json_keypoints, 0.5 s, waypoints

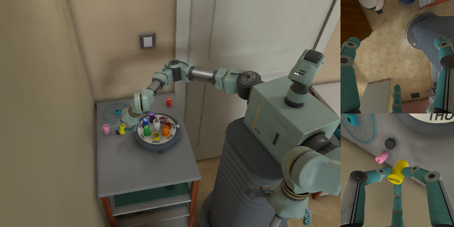R 571 -437 946, 35 -37 -86, 37 90 -23, 26, tips 0 -22 145, 17 10 145, -18 11 145. L 337 301 1220, 0 0 -100, 0 -100 0, 142, tips 0 82 147, 71 -41 147, -71 -41 147. Base. Camera 725 472 1930, -29 -64 -71, -91 41 0
{"right": {"points": [528.2, -393.0, 1049.7, 562.1, -457.9, 951.9, 579.2, -416.4, 941.1], "thumb": [0.0, -22.4, 145.2], "index": [17.2, 9.8, 144.8], "middle": [-18.0, 11.0, 144.8]}, "left": {"points": [337.2, 301.4, 1340.0, 337.2, 220.2, 1220.1, 336.9, 382.3, 1220.0], "thumb": [0.0, 82.0, 146.6], "index": [71.1, -41.1, 146.5], "middle": [-71.1, -41.0, 146.5]}, "base": [0.0, 0.0, 0.000]}

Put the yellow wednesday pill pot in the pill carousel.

{"right": {"points": [418.7, -334.5, 1076.6, 438.5, -396.5, 974.5, 456.6, -371.8, 967.9], "thumb": [0.0, -13.1, 141.6], "index": [5.7, 3.6, 139.1], "middle": [-6.9, 1.1, 138.8]}, "left": {"points": [337.4, 301.3, 1340.0, 337.4, 220.2, 1220.0, 337.1, 382.3, 1219.9]}, "base": [0.0, 0.1, 0.000]}
